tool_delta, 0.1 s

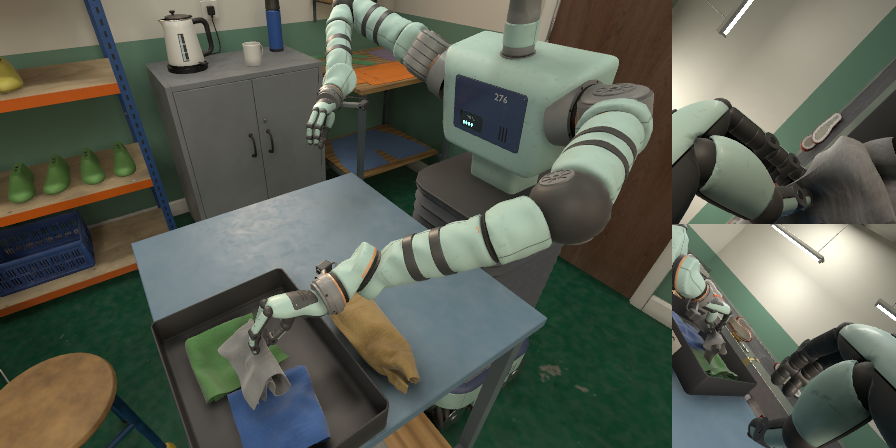R -45 372 803, -21 81 -55, -27 -59 -76, 30, tips 13 18 104, 17 61 105, 3 61 105. L -124 482 341, -58 73 -35, 63 68 39, 1, tips 10 -24 104, 18 -37 103, 4 -39 106. Base. Camera 576, -1 60 80, 100 1 0

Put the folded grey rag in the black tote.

R500500500500500500499t500500500i500500500m500501500 L500512505499499499499t506474490i497513492m500510494 B500500500
